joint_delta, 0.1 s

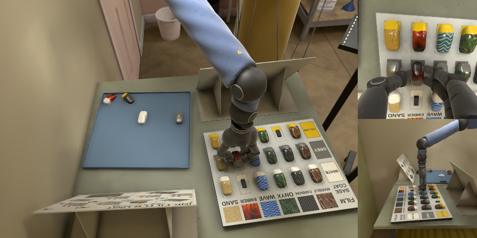R joints 88 40 -109 77 -68 5 33, 872 -354 49, -1 5 -100, -8 100 5, 22, tips 0 -22 176, 15 22 178, -15 23 177. Torso joints 861. Base. Camera 1343 -518 886, -61 -4 -79, 2 100 -6

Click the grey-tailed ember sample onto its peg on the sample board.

R493498500496505497498485t500524489i500479492m500481493 B500500500
